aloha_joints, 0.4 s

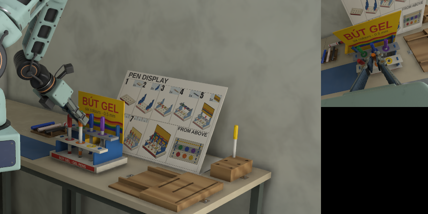R joints -20 46 39 130 50 -56 144, 423 366 135, 68 26 -68, 35 -94 0, 11. Torso joints 417. Base. Camera -196 -1159 567, 50 84 -23, 86 -50 5
[-0.358, 0.797, 0.682, 2.266, 0.865, -0.969, 2.517, 0.08, 0.417, 0.000, 0.000, 0.000]

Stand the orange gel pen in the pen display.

[-0.368, 0.850, 0.663, 2.252, 0.825, -0.993, 2.538, 0.00, 0.417, 0.000, 0.000, 0.000]
